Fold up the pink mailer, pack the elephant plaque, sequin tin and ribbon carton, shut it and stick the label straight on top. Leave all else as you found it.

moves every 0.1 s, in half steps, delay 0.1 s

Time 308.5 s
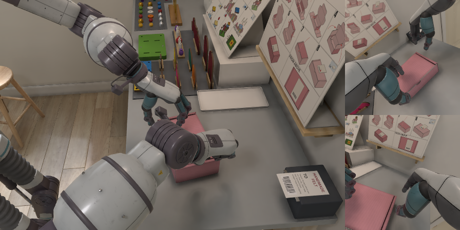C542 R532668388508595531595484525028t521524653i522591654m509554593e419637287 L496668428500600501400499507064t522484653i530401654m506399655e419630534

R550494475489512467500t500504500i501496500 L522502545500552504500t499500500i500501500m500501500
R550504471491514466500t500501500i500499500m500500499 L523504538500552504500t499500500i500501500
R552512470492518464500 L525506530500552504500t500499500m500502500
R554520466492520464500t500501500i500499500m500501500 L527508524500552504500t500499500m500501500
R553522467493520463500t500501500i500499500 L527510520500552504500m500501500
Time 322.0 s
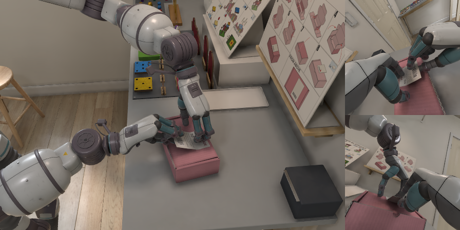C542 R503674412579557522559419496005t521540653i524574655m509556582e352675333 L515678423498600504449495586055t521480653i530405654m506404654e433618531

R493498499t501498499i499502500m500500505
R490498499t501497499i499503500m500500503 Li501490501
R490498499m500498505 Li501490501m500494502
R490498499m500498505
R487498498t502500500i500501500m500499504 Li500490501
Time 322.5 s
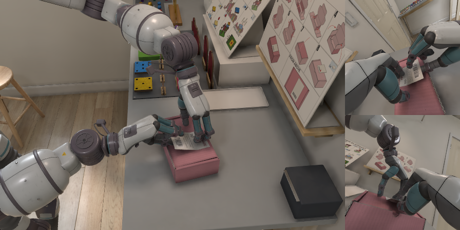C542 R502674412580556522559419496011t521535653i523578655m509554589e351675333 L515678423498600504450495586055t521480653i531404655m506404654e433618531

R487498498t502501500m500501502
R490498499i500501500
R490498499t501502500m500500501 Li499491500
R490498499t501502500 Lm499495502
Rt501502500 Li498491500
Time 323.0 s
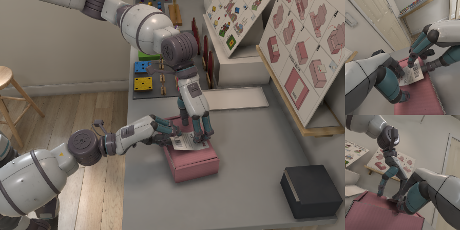C542 R500673411580556522559419496011t522535653i523579655m509554593e350674333 L515678423498600504450495586056t521480653i531404655m506404654e433618531

Rt501502499 Lm499495503
hold
Rt500501500
Rt499500501 Li500495500
Li500496500
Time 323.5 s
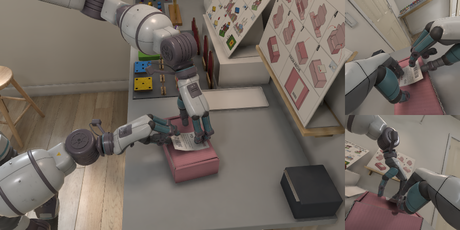C542 R499673411579557522559419496008t522538653i523579655m509554593e349674332 L515678423499600505450495586057t521480653i529400655m505404655e433618531

R506504499 Li500497501
R506506499 Lm500495502
R506504499 Li500498501
hold
R504502500 Li500499500m500494502
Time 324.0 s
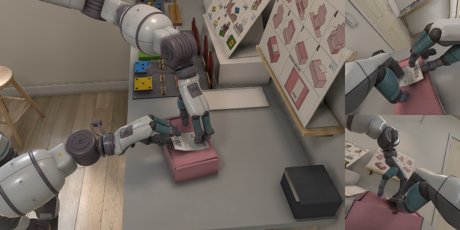C542 R499673411579557522559419496008t522538654i523579655m509554593e349674332 L515678423498600504450495586057t521480653i530401655m506404655e433618531

hold
R502502499t500499500i500501500 Li500499500
R494502497t500498500i500502500 Li500501500
R484502495i500501500
R481500494t500496500i499503500 Li500502500
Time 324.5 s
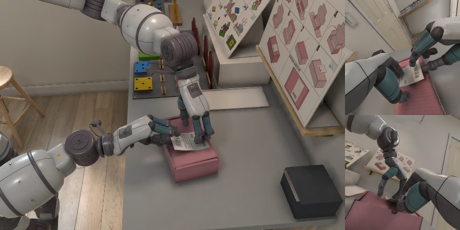C542 R497673411579557522559419496011t521536654i523580655m509554593e347674332 L515678423498600504450495586057t521480653i530401655m506404655e433618531

R484500495497500504500t500499500i500501500
R489504497493496508500t500496500i499504500 Li500502500
R495506496490492515500t500500499i500501500 Li500503500m500493502
R503508496485490519500t500496500i499504500
R504510500483488523500t500499500i500501500 Li500504500
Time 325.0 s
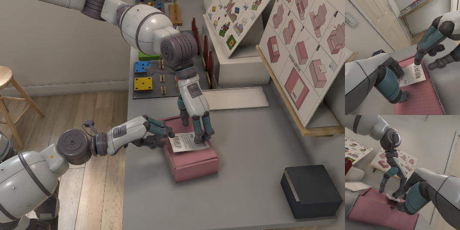C542 R494674409574563521564424502015t521533653i523583655m509554593e349672324 L515678423499600504449495586057t521480653i530401655m506404655e433618531

R505512502479488525500t500496500i499504500
R505512502480488527500t500499500i500501500 Li500505500
R508510502486490524500t500496500i499504500 Lm500492502
R512508505489494522500t500499500i500501500
R515508508492496518500t500496500i499503500e562486485 Li500506500
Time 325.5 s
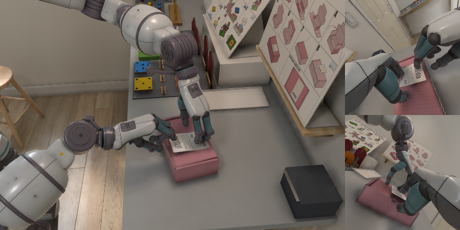C542 R495677410556581515579442521021t521529653i522588655m509554593e373666306 L515678422498600504449495586056t521480653i530402655m506405654e433618531

R518506508493498517500t500499500i500500499
R519506510496500518500t501496500i500503500 Lm499491502
R519506510498500517500t501500500i500501500 Li499507500
R519504510497500515500t500496500i499504500
R519506510495500516500t500499500i500501500
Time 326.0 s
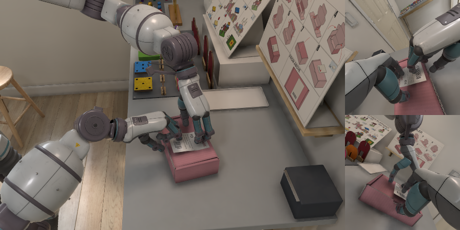C542 R498679412543589512586455524025t522526653i522590655m509554593e386664307 L515678422498600504449496586056t521480653i530402655m505404655e433618531

R516510509496500514500t500496500i499504500 Li500507499
R513516507497500511500t500499500i500501500
R510522506t500496500i499504500 Li500507499m500492501
R506524503499500503500t500499500i500501500 Lm500493502
R501522497499500503500t501496500i500504500 Li500502500
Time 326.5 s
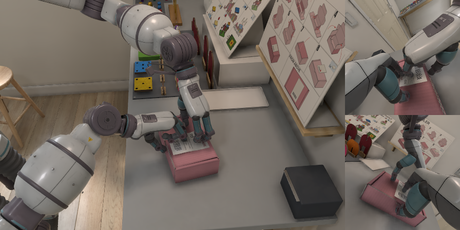C542 R500682413536593510589462525033t521521653i521594655m509554593e391664309 L515678423499600505449495586055t521480653i530407654m506402654e433618531

R493522492t501493500i500507500 Li500501500
R491520487t500490500i500510500e493494483
R490518485t500490500i500511500e491494480 Li500500501m500495503
R489514483i500508500 Li500499501
R487510484
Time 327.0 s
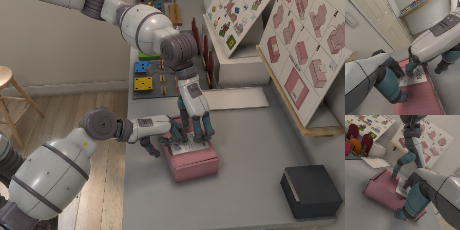C542 R497684411536593510589462525052t522510654i522611655m509554593e388664307 L515678423499600505449495586055t521480653i530408654m506402654e433618531

R484508488 Li500497500m501495503
R484506491i500495500 Lm501496503
R482506492i500493500 Li500496500
R480506493i500492500 Li500496500m500496503
R478506494i500492501 Li500496500
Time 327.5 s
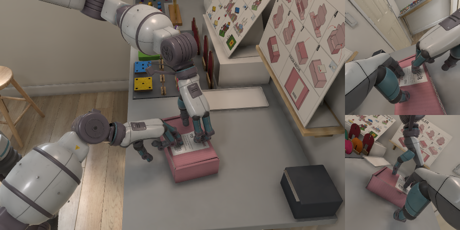C542 R492685408536593510589463525055t522508653i521613654m509554593e384663304 L515678423499600505449495586055t521480653i530406654m506403654e433618531

R481506494i500492501 Li500496500
hold
Ri500493500 Lm499496502
Ri501492500 Li500498501
Lm499497503
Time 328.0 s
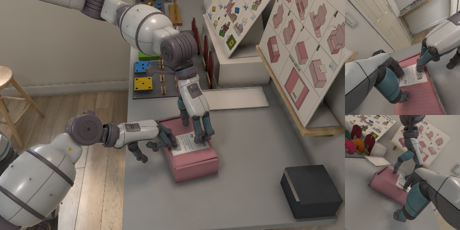C542 R489684408536593510589463525053t522508653i521610654m509554593e381663302 L515678423499600505450495586057t521480653i530403654m506403654e433618531

R500508500i501492501 Li500499501
R497510499
R495512498i501492501 Li501499500m500497502
R495514498i501491501
R495514498i501489501 Lm500497502
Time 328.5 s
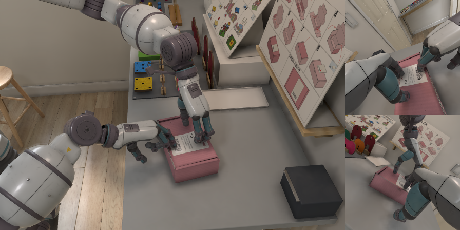C542 R488685407537593510589462525054t522508653i521612654m509554593e379663302 L515678423499600505450495586056t521480653i530404655m506403655e433618531

hold
Ri502487500
Ri502486500
Ri502485500 Lm499498502
R499510498t500499500i502487501 L498524505
R497500499 L498512505
R497488499t500497500i501489501 L498498505
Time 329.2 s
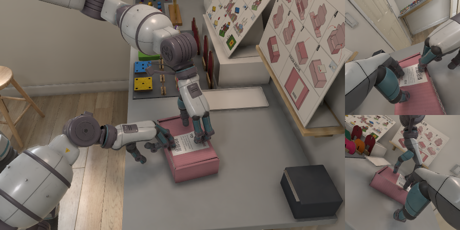C542 R488685407537592510589462525054t522508653i521610654m509554593e379663302 L515678422499600505450495586056t521480653i530404655m506403655e433618531

R500478500 L500486504i500501500m500499501
R501472497i500497500e519490490 L498476505t500502500i499499500m500498500
R501470488500498504500t500497500i499508500e522482477 L492472511501496502500m500500499
R500476475500496504500t500502500i499507500 L482478521500492500500m500500499
R503478464501494506500t500499500i500509500 L473482530498490501500t500504500i500496500m500498499e474486537
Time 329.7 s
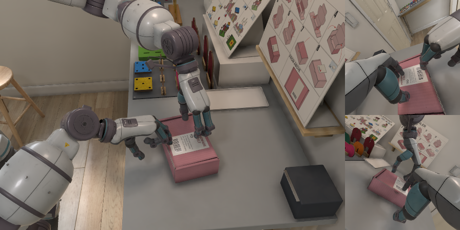C542 R488678405534593510590464526054t522504654i522605655m509554593e383660297 L514672425497600507448493585059t521481653i530402655m505401656e433615534

R508476455502492508500i500506499 L469482539498488501500t500502500i500499500m500500499
R511476449500492509500t500494500i500508499 L469484544497486499500t500505500i500496500m500496499
R509480450500492509500t500497500i500504500 L467488545497486499500t500502500i500499500m500499500
R509478450502492508500t500495500i500505500 L466484546497486499500t500504500i500496500m500496500
R509478450502492508500t500498500i500502500 L466482546499486498500t501501500i500499500m501499500
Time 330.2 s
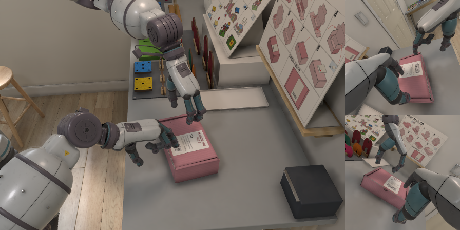C542 R489672394528595512590469531063t522501654i522614655m509554593e387651285 L507667434498600504439495579067t521486653i530399655m505398654e424612544

R509480450500492509500t500496500i500505500 L465484544500486500500t501504500i500496500m501496500
R510480451500492509500i500503500 L467484545498486501500t500502500i500499500m500499500
R512478450501492506500t500495500i500505500e516432441 L467484545497486499500t500505500i500496500m500496500
R509480450502490508500t500497500i500502500e512430441 L467484545497486499500t500502500i500498500m500499500
R509478450500490509500t500495500i500504500e508432448 L467482545497486499500t500504500i500495500m500495500
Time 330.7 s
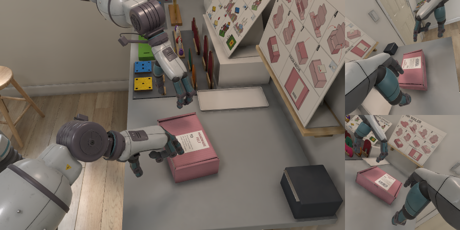C542 R492665380520597515589475538073t521495653i521622655m509554593e391631266 L497661448499600502428498569076t521490653i530394655m506394655e409607558

R509478454501492506500t500494499i500506499e507440458 L471486539498488501500t500506500i500493500m500493500
R505488472500496504500t500493498i500507498e503462476 L484490525500492500500t500510500i500491500m500490500
R501502490e501490493 Lt500511500i500490500m500490500
R503500501e502500499 L503502501500500500500t500508500i500492500m500492500
Rt500499500
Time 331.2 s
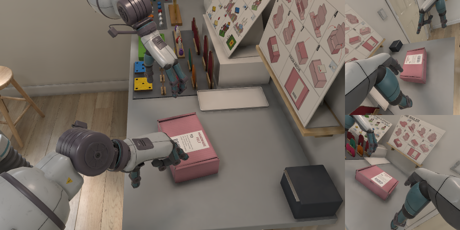C542 R493661372516597517588479542083t521487652i521627654m509554593e392623260 L492657455500600501423499563096t521501653i530384655m506384655e403604562

L500502500
hold
hold
hold
hold
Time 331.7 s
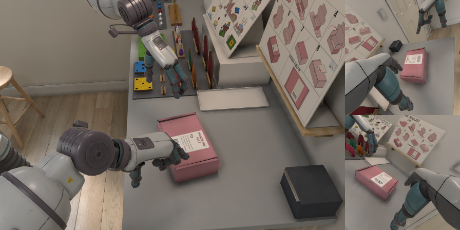C542 R493661372515597517588479542084t521486652i521627654m509554593e392623260 L492658454500600501423499564105t521505653i530379655m506379655e403604562

hold
hold
hold
hold
hold
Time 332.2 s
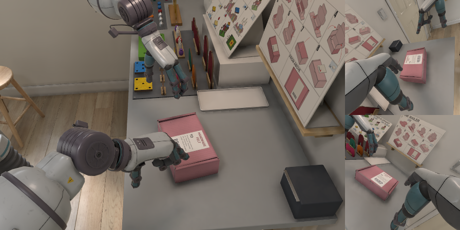C542 R493661372515597517588479542084t521486652i521627654m509554593e392623260 L492658454500600501423499564105t521505653i530379655m506379655e403604562

hold
hold
hold
hold
hold
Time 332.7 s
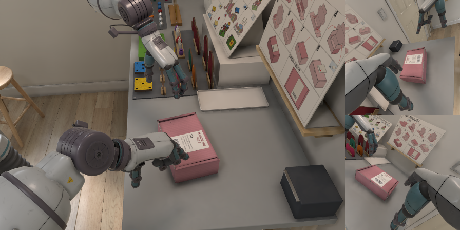C542 R493661372515597517588479542084t521486652i521627654m509554593e392623260 L492658454500600501423499564105t521505653i530379655m506379655e403604562

done
